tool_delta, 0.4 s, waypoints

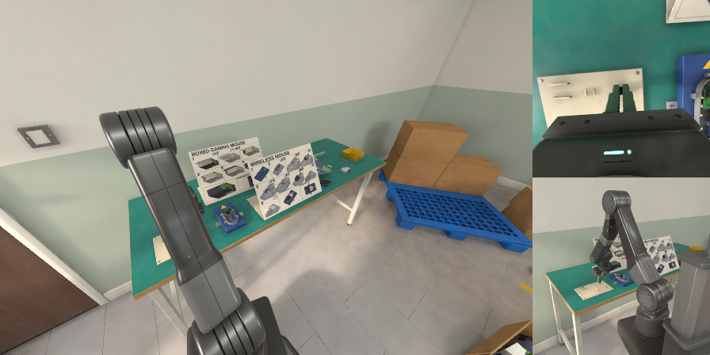R -346 651 572, -19 94 28, 83 0 56, 6. Base. Head -20 34. Camera 687, 0 57 82, 100 0 0

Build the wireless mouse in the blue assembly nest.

R512509456500500500494
